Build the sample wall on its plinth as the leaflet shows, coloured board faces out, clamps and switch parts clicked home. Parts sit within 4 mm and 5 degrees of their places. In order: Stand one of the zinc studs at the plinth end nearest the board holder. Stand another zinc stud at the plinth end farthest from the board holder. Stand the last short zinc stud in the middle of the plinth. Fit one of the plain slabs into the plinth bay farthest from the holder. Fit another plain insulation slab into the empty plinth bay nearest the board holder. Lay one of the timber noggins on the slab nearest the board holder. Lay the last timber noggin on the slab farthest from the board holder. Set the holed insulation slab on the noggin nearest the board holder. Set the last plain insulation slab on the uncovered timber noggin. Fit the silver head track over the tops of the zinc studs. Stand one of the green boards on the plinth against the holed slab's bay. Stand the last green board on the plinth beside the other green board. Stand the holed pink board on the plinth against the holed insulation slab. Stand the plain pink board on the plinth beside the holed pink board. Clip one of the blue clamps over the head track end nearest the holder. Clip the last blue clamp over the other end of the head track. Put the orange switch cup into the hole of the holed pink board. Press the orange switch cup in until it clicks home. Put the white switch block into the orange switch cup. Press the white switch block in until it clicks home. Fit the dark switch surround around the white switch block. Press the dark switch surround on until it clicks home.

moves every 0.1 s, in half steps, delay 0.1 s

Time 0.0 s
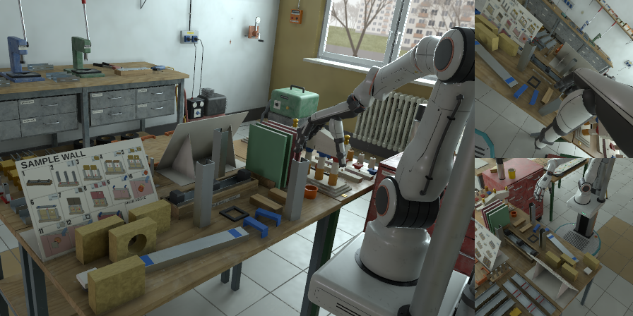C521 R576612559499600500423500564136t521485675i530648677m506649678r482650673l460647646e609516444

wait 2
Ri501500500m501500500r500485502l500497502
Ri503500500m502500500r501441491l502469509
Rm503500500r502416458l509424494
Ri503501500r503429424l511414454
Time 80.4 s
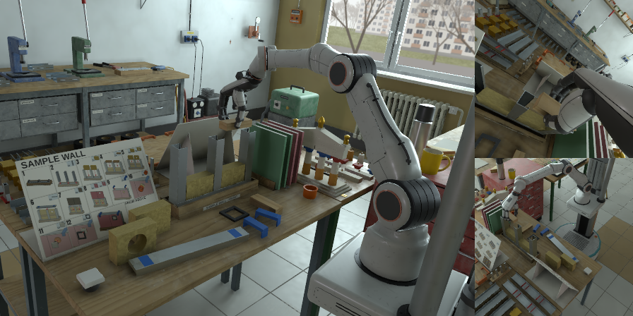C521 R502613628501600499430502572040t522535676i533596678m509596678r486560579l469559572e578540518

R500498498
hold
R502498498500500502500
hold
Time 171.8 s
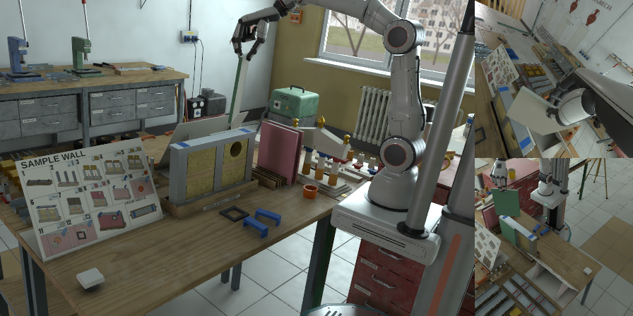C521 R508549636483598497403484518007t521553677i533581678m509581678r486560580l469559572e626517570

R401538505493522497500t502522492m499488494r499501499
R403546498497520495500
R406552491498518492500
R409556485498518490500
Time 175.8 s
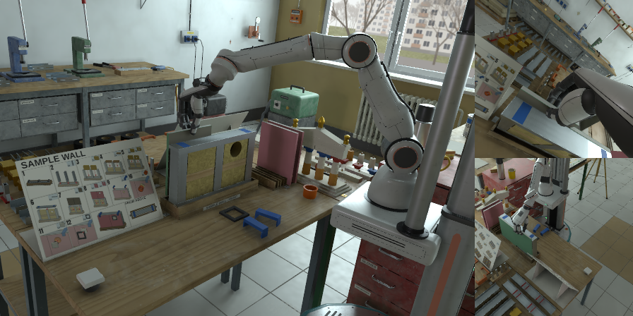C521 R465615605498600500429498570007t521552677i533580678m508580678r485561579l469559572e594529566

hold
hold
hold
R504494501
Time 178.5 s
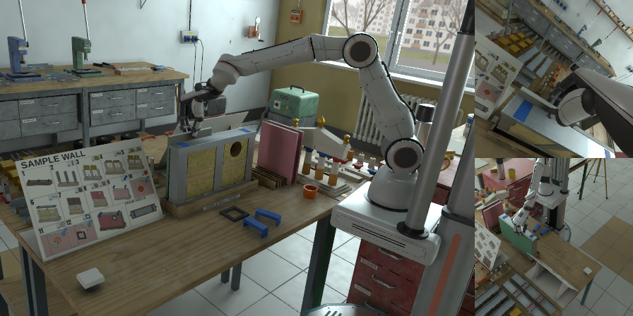C521 R466618605497600501428497569007t521552677i533580678m508580678r485561579l469559572e594529566

R504484501
hold
hold
hold
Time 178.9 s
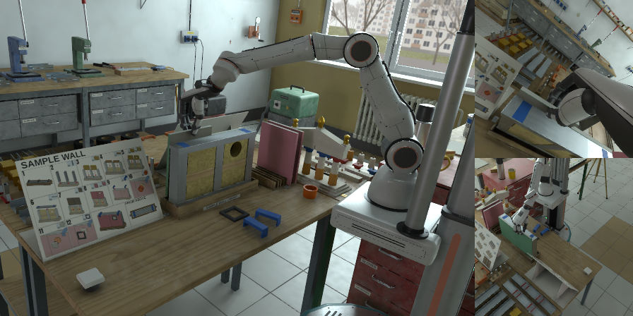C521 R466616605496600501428497569007t521552677i533580678m508580678r485561579l469559572e595528566

R498494502500502500500
R495494505
R493494506502502498500
R495492505
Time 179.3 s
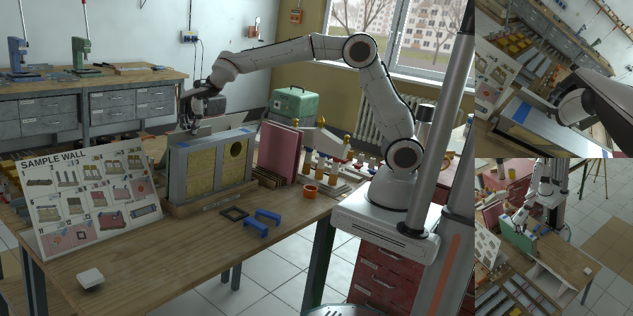C521 R465616606497600501429497570007t521552677i533580678m508580678r485561579l469559572e594529566

R498492502502502500500
hold
R504494499
hold
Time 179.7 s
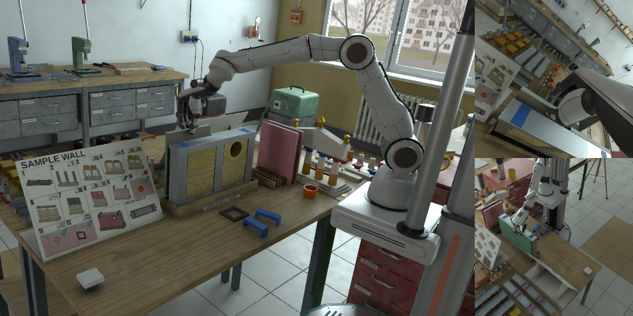C521 R464616606498600502430497571007t521552677i533580678m508580678r485561579l469559572e592530566

hold
hold
R504500499
R506504499498500500500
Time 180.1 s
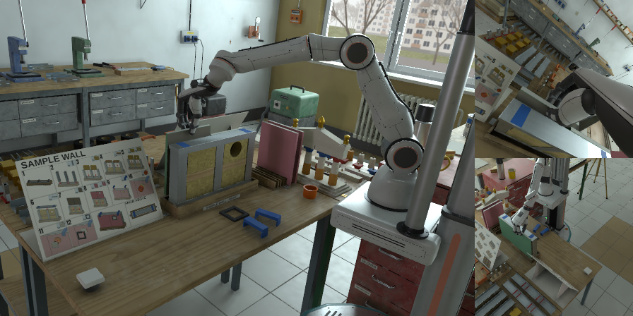C521 R464616606498600502429497571007t521552677i533580678m508580678r485561579l469559572e593530566

R506502499
R506498499
R511498494
R514500491
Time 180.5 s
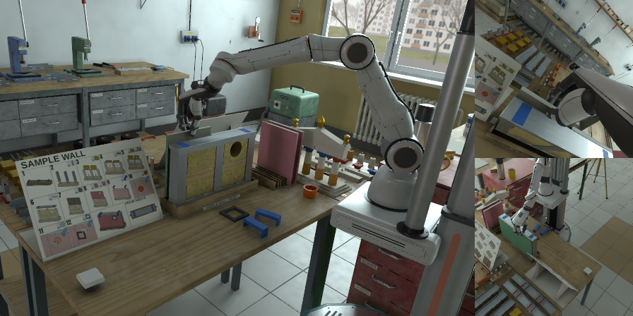C521 R465617606498600501429498571007t521552677i533580678m508580678r485561579l469559572e593530566

R511500494
R506500499
R502502502
R500502502
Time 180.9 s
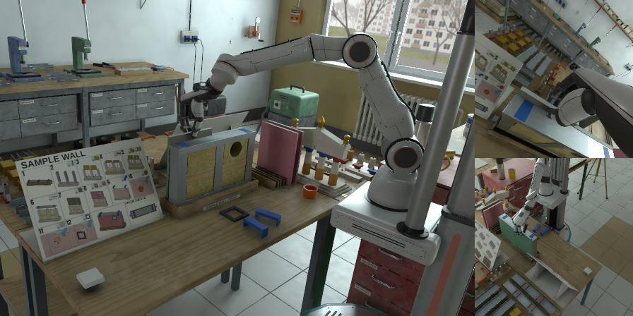C521 R466618605498600501429497571007t521552677i533580678m508580678r485561579l469559572e594529565

R500498502500500502500
R502496502
hold
hold
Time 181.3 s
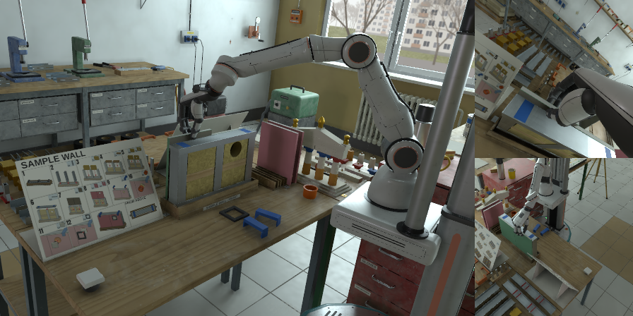C521 R466619605497600502429497571007t521552677i533580678m508580678r485561579l469559572e594529565

Rt502522492i497487494
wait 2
R504498499t501511497i499493498m500494498
Rt501500500i501500500m500499500l500500501
Rt500499500i500501500m500501500l500500501
Rl501500500
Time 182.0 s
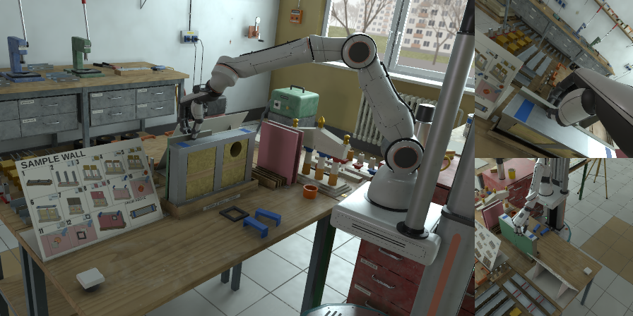C521 R466620605497600502429497571008t521551677i533581678m508581679r485561579l469559572e594529565

Rr500500501l501500500
Ri501500501r500499502l500499502
Rt500501500r501497509l501497508
Rr500498506l501498505
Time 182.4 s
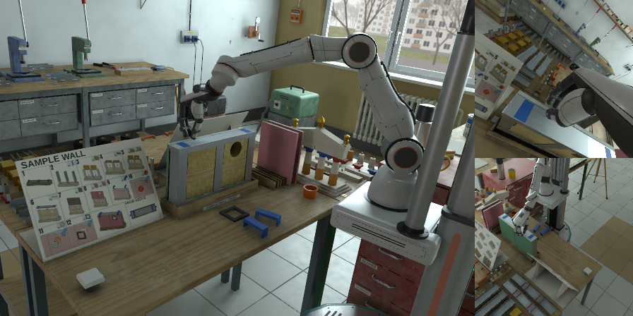C521 R466619605497600502429497571009t521551677i533581678m508581678r485560580l469559573e594529565

Rm501500500r501496506l501498508
Rr500498505l501499506
Rl501498504
Rr500500503l501500502
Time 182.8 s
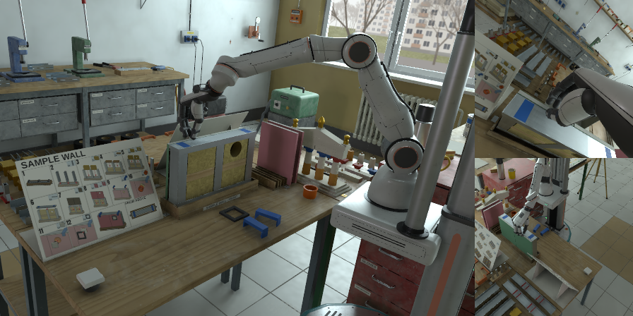C521 R466620605497600502429497571008t521552677i534581678m509581678r486556589l469556582e594529565

R507488505500502500500t500496500i500504500m500504500r500501502
R518464519500508500500t500495500i500505500m500505500r500501502
R534448536498516502500
R557452555498526502500
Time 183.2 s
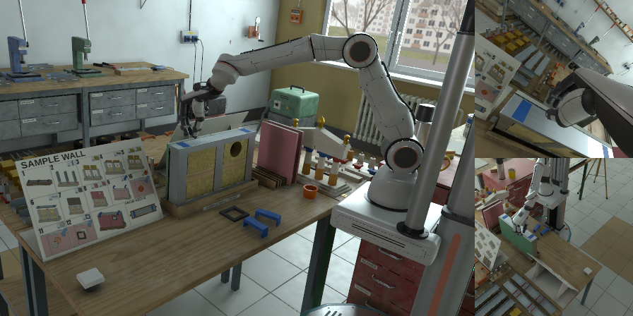C521 R467617607497600502431497573014t521549677i534584678m509584678r486557593l470556584e595528565

R572466570498536502500
R576474578498538502500r500500501
R576480580500538500500
R573484583499538496500
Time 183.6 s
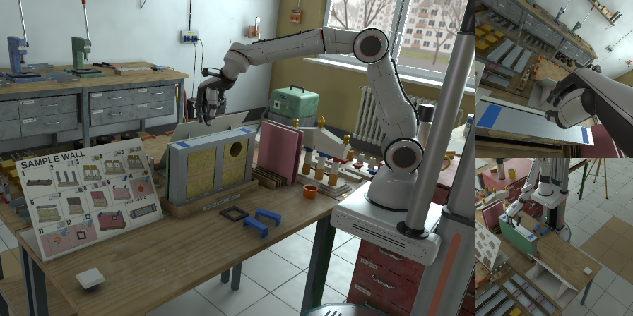C521 R481608621494600501451497587018t521547677i534586678m509586678r486557593l470556584e603524567

R568490582500538492500
R563496585500538490500
R561502583499536488500
R565504582498536488500
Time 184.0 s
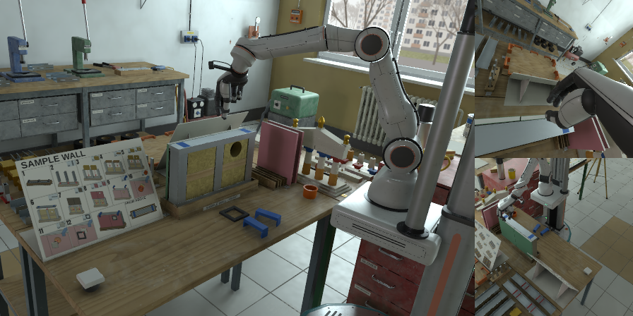C521 R495606639498600501478499597018t521547677i534586678m509586678r486557594l470556584e604524571

R572506577498538490500
R581504571499538494500
R588502565500538498500
R594500560498538500500
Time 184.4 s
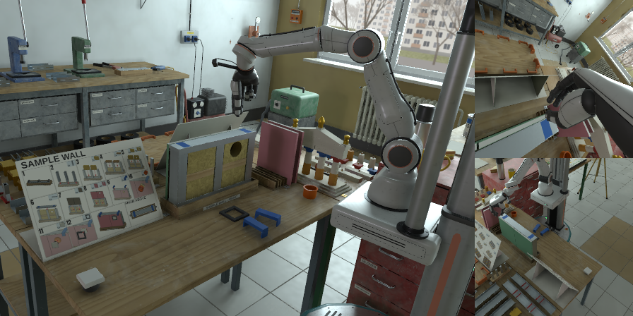C521 R511607656504600498505502600018t521547677i534586678m509586678r486557594l470556584e603526576

R600502554500538502500
R601504550502538502500
R602508548502538502500
R602512546502538502500
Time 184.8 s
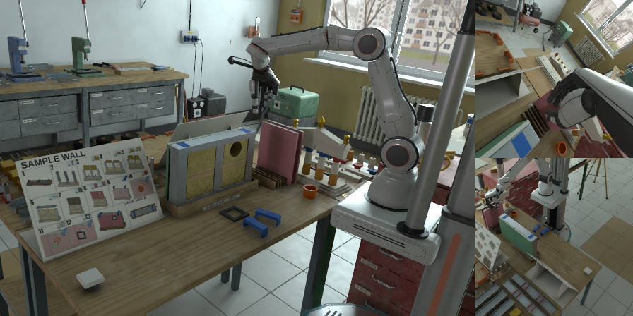C521 R531608668500600496534503594018t521547677i534586678m509586678r486557594l470556584e609524579

R602516546502538500500
R597520545502536498500
R590526540503534495500
R574532531503528495500
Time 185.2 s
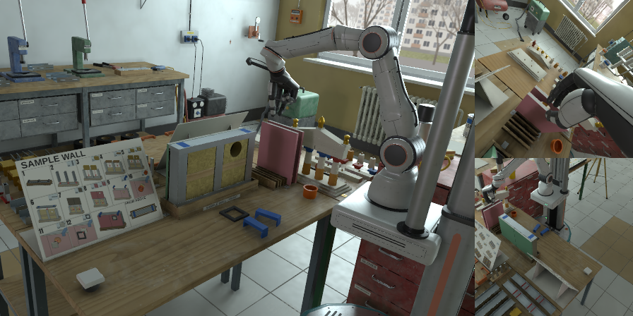C521 R553611679498600498559503581018t521547677i534586678m509586678r486557594l470556584e613523582

R552528522503520495500
R526516509502510498500
hold
R502498498
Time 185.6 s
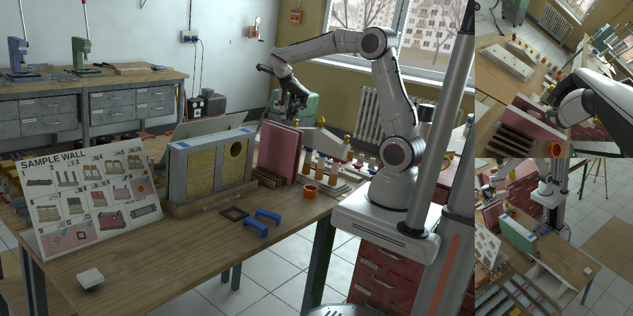C521 R564617684499600499571501571018t521547677i534586678m509586678r486557594l470556584e614524585

hold
hold
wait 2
R502500498
hold
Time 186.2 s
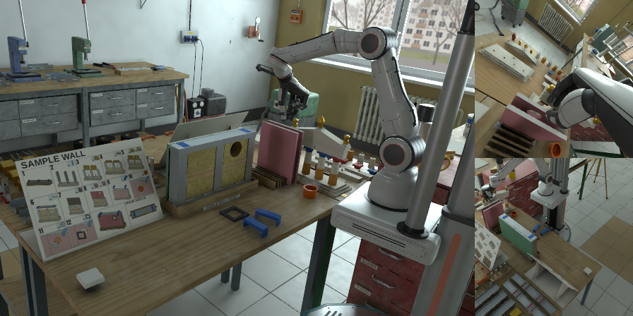C521 R564617684500600499571501571018t521547677i534586678m509586678r486557594l470556584e614524585

hold
R502498498
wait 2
R500516500
R500538502
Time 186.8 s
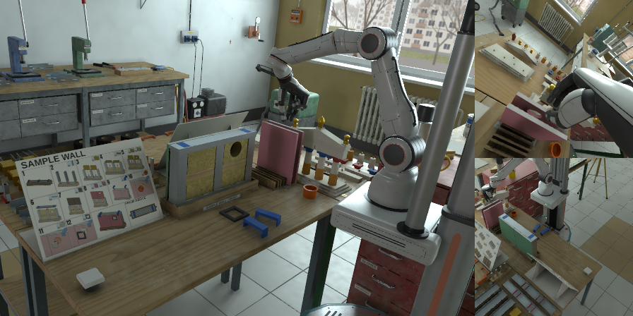C521 R564617684500600499571501571018t521547677i534586678m509586678r486557594l470556584e614524585

R500548502
R502542500
R502526498
R502508498
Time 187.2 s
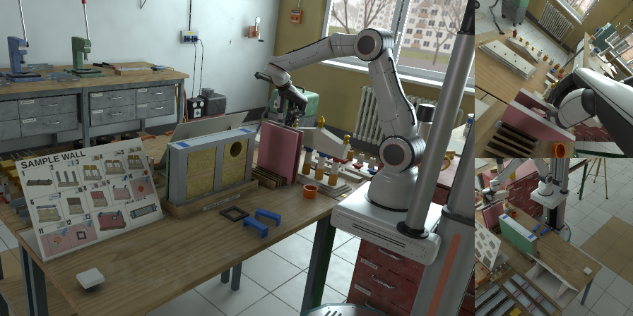C521 R564626684500600499571501571018t521547677i534586678m509586678r486557594l470556584e612526588

hold
hold
Rt500502500i500497500m500498500
Rt500505500i500494500m500494500
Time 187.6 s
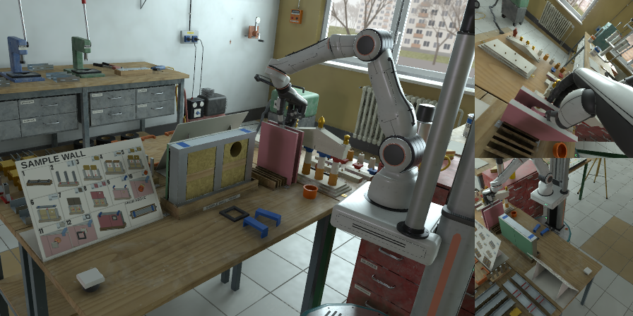C521 R564628684500600499571501571018t521547677i534586678m509586678r486557594l470556584e611526588

Rt500505500i500494500
Rt500505500i500493500m500494500
Rt500503499i499497499m500498499
Rt501512496i498494497m499495497r500501497l500500498
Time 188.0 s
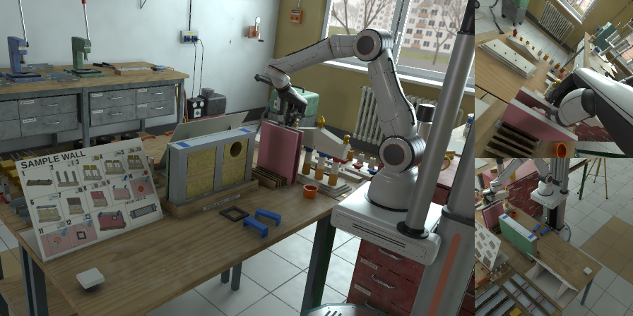C521 R564628684500600499571501571009t521550677i534580679m509581679r486557594l470556584e611526588

Rt502521492i498491495m499492495r500500496l500500496
Rt503525491i498488495m499490495r500500496l501500496
Rt503523492r500500496l501501496
R502476500m499489495r500500496l501501496
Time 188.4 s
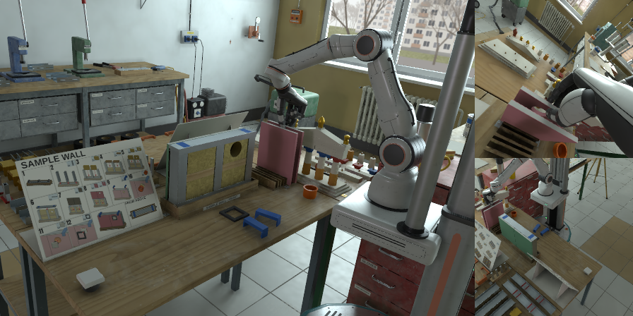C521 R564628684500600499571501571007t521552676i534580678m509580678r486557590l470556581e611526588

R502452500r500500496
R502422500r499501496l500501497
R502400498r499501496l500501497
R502388498
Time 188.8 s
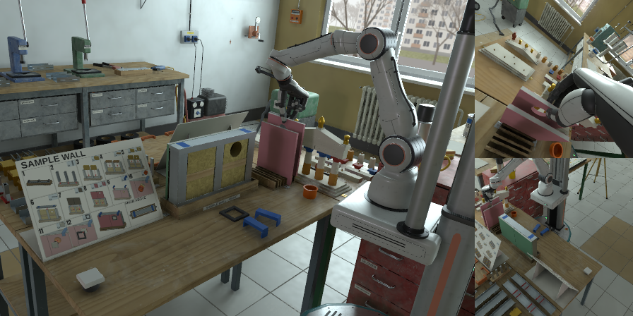C521 R564616684500600499571501571007t521552676i534580678m509580678r486557585l470557576e613524586

R502388498r500501497l500501497
R501392496
R501390494
R500390490r500502498l500501499
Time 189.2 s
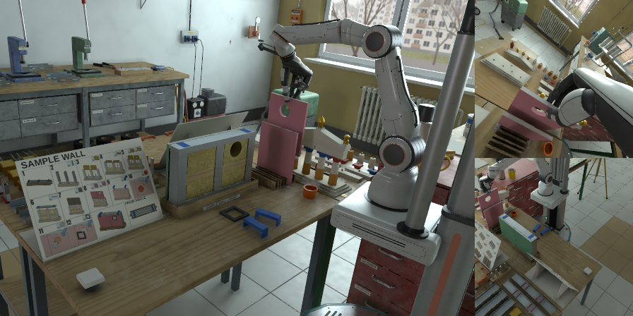C521 R564593684499600500571501571007t521552676i534580678m509580678r486558581l469559573e616522582

R499390488
R501392484
R502392479r499502499
R500392473500492500500
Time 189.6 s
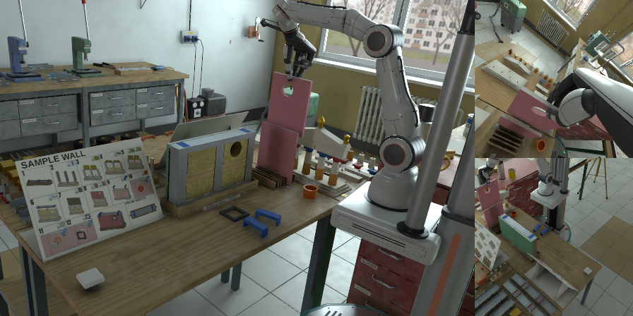C521 R564569681499600500571501571007t521552676i534580678m509580678r486560580l469560572e617522581

R499398467500484500500
R502406461500474498500
R501418455500466498500
R500432445500464500500
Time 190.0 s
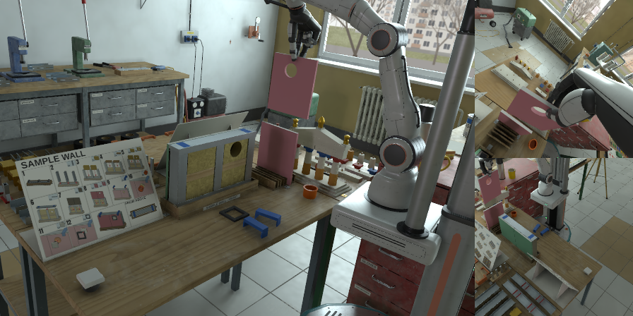C521 R563548673500600500559500581007t521552676i534580678m509580678r485561579l469560572e619520578

R501446436500464502500
R501464428498464502500
R499480420498464500500
R499496416500464500500
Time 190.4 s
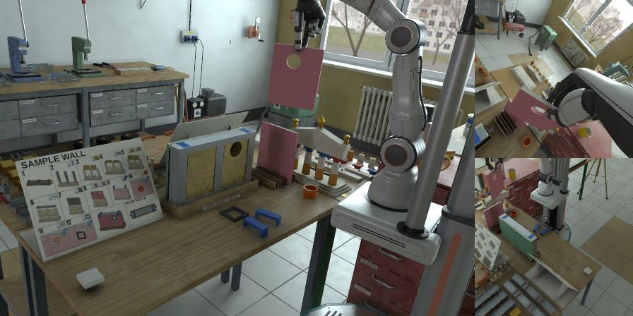C521 R563539659500600499534501594007t521552676i534580678m509580678r485561579l469560572e628516567

R495506419500464502500
R491510418498464502500
R483512420498464502500
R472514426498464500500
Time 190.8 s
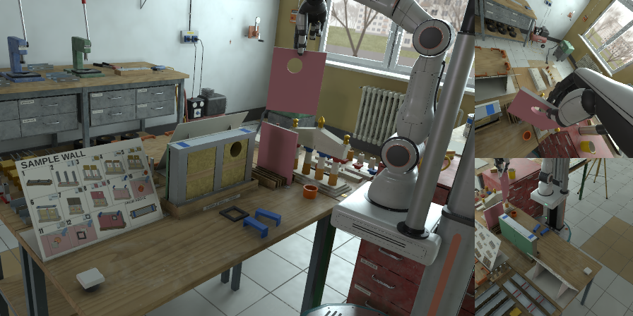C521 R561541640500600500507500600007t521552676i534580678m509580678r485561579l469560572e643514555

R459516433498462500500
R444516447498462502500
R435514463498464502500
R426514481498464502500
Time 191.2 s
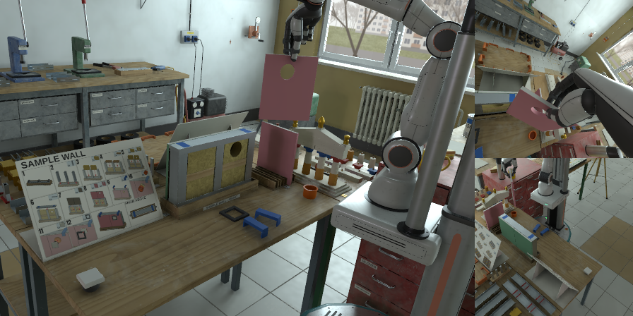C521 R551545627500600500478500598007t521552676i534580678m509580678r485561579l469560572e650515552

R422514496498464502500
R424522506498464502500
R426530510498464502500
R437546511499464504500
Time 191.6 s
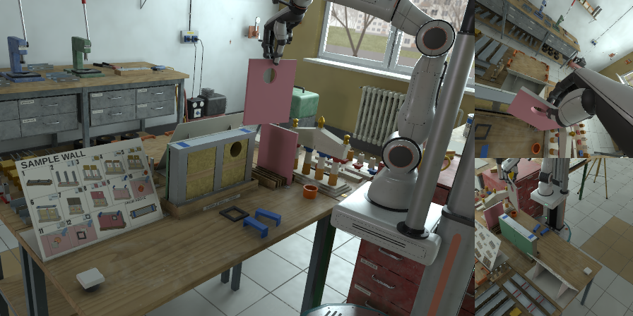C521 R534550625501600500452501588007t521552676i534580678m509580678r485561579l469560572e644514555

R445560510501464504500
R455576510501470504500
R463588508499478504500
R471600508499488504500
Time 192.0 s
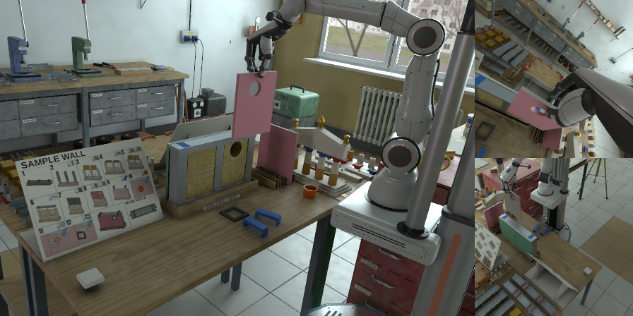C521 R522565627501600500431501573007t521552676i534580678m509580678r485561579l469560572e639514558

R479600507501496504500
R487604505
R491604504
R495602503
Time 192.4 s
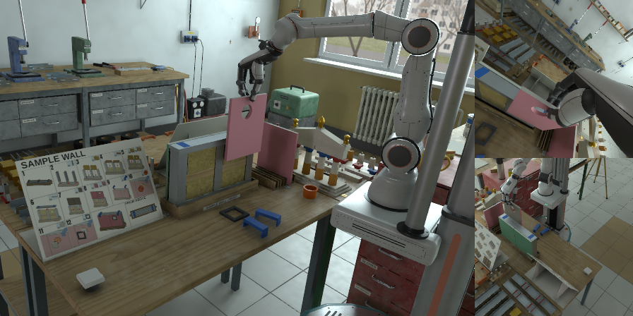C521 R517588628500600500429501570007t521552676i534580678m509580678r485561579l469560572e636515559

R498598502
R500584502
R500564502
R502538502
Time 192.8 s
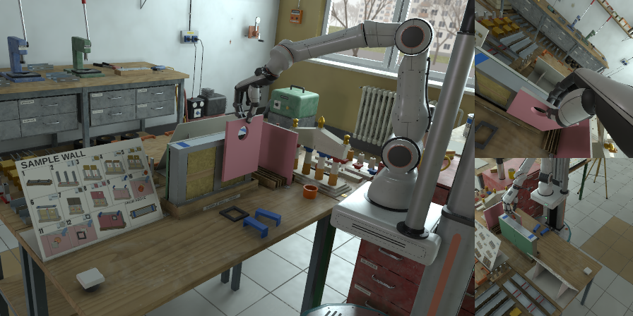C521 R516608628500600500429500570007t521552676i534580678m509580678r485561579l469560572e632515561

hold
hold
hold
hold
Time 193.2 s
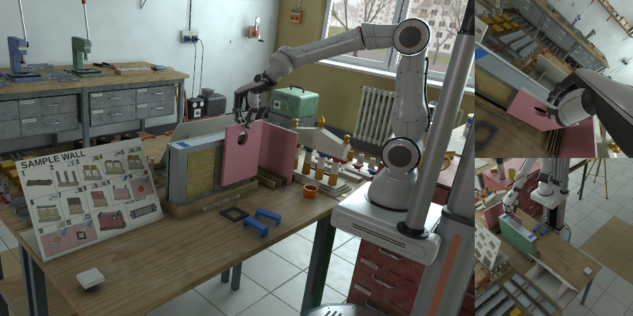C521 R516612628500600500429500570007t521552676i534580678m509580678r485561579l469560572e630515562

hold
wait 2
R502496502
hold
hold
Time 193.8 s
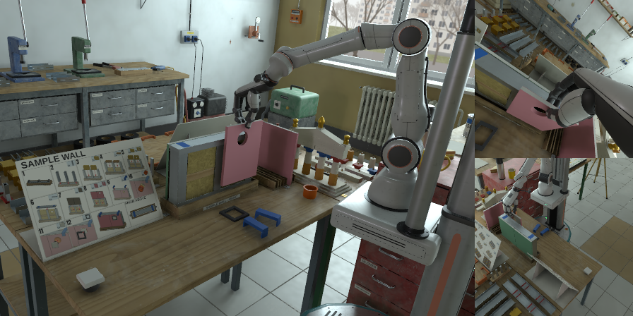C521 R516612628500600500429500571007t521552676i534580678m509580678r485561579l469560572e630515562

R504498499
R502502498
R501506496502502500500
R501510496
R501510496
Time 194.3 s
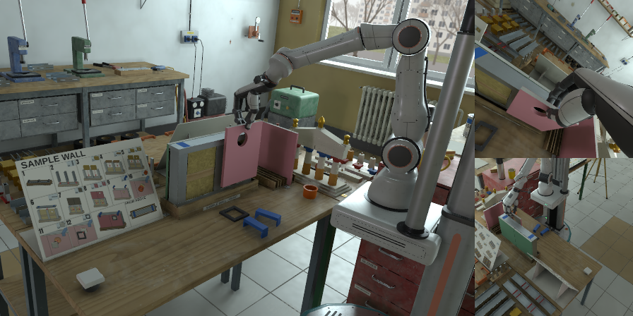C521 R516613628500600500430500571007t521552676i534580678m509580678r485561579l469560572e630515562

R499508496502502502500
hold
R502500498
hold
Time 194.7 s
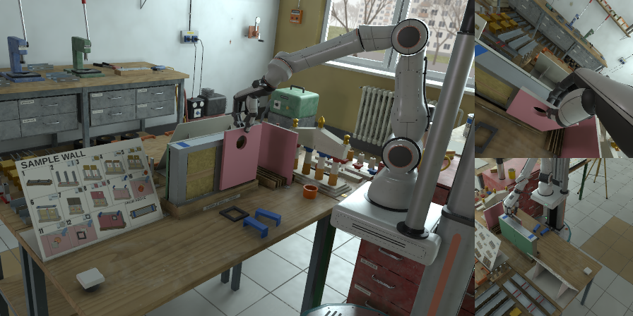C521 R515616627499600502430498572007t521552676i534580678m509580678r485561579l469560572e629515562

hold
hold
hold
Rt502523492i497488496
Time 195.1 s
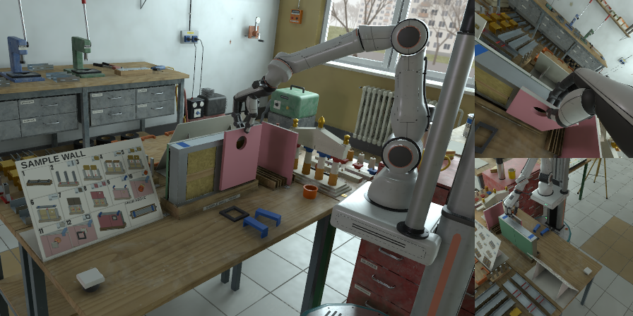C521 R515616627499600502430498572007t521552676i534580678m509580678r485561579l469560572e629515562

hold
hold
R502498500
R502502500
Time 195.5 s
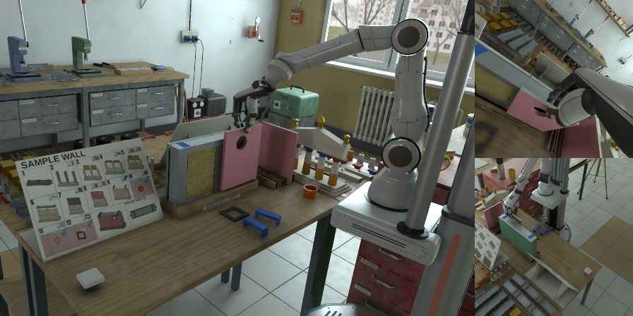C521 R515616627499600502430498572007t521552676i534580678m509580678r485561579l469560572e629515562

R504504499
R502502502
R497500507
R492498510
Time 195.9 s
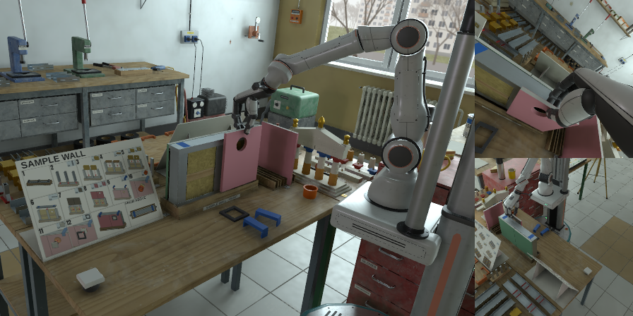C521 R515618627499600502430498572007t521552676i534580678m509580678r485561579l469560572e629516563

R493500508
R498502502
R502502500
R503504497500500498500
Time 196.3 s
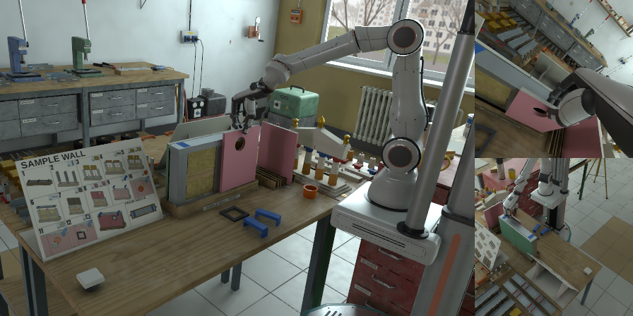C521 R514618629499600502430498572007t520552676i534579678m509580678r485561579l469560572e627516564

R502506498
hold
hold
hold
hold
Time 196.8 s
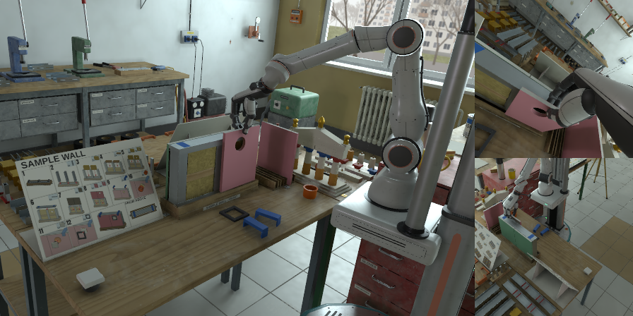C521 R514618629500600502430499572007t520552676i533579678m509580678r485561579l469560572e626516564

R502506498
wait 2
R503494497
R503482497
R502482498
hold
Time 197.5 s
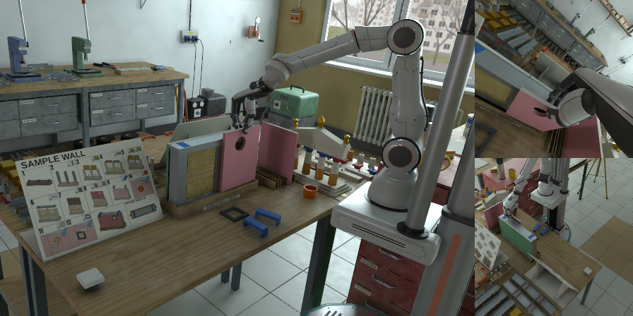C521 R514617629500600501430499572007t520552676i533580678m509580678r485561579l469560572e627516564

R502494500
hold
hold
hold
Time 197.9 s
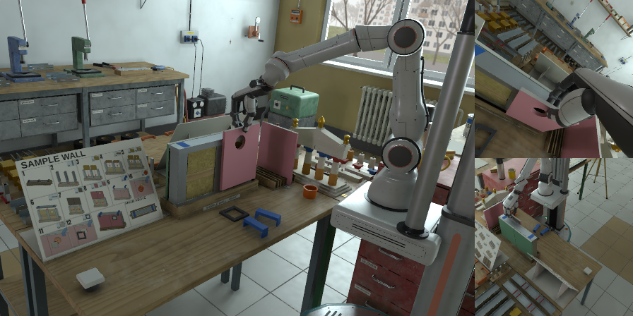C521 R514616629500600501430499572007t520552676i533580678m509580678r485561579l469560572e627516564

R505496497500500502500
R509496494501500504500
R509494494501502504500
R507492494
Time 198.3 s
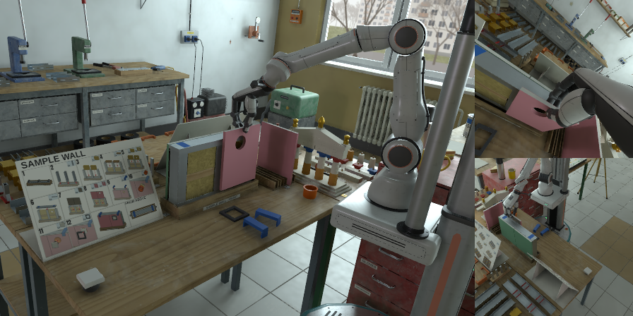C521 R514616628499600502430498572007t520552676i533580678m509580678r485561579l469560572e628516563

R505494495502500502500
hold
R502496500500500500500
hold
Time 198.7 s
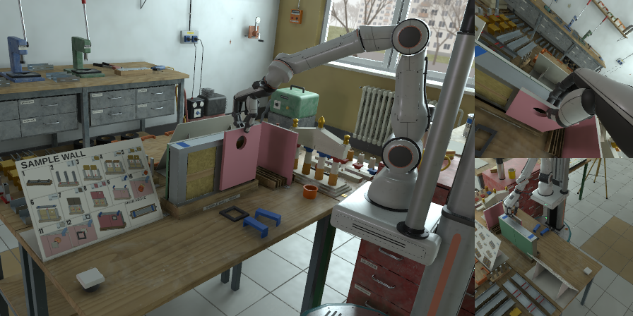C521 R515616627498600503431496572007t520552676i533580678m509580678r485561579l469560572e630515562

hold
hold
R502500500
R502502500500502502500
